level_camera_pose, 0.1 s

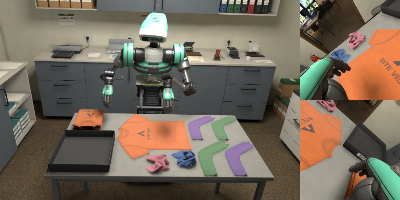R -270 872 1717, 0 100 0, 3 0 -100, 89, tips 15 -4 125, 21 96 127, 4 104 125, -12 100 122, -28 98 106. L 132 825 1572, 0 100 0, -3 0 100, 90, tips 15 3 125, 21 -99 126, 4 -104 125, -12 -100 122, -28 -98 106. Base. Camera 1012, 1 44 90, 100 -3 0
R433718679500600500503500400089t500500500i500500500m500500500r500500500l500500500 L533706643500600500497500600090t500500500i500500500m500500500r500500500l500500500 B500500500

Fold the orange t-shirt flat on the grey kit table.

R439721674500600500503500400086i500503498m500495500r500496500l500499501 L541712647500600500497500600085t500498499i500503499m500505500r500504500l500501501
